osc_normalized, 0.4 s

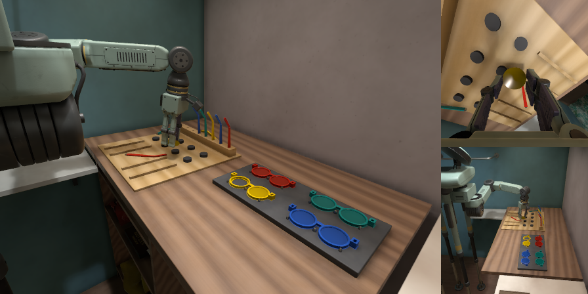R 581 218 876, -8 13 -99, -86 -51 1, 45. Base. Camera 207 -403 1135, 64 67 -37, 73 -68 3

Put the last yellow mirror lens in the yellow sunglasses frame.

[0.064, -0.565, 0.041, -0.083, -0.014, -0.303, 0.35, 0.000, 0.000, 0.000]
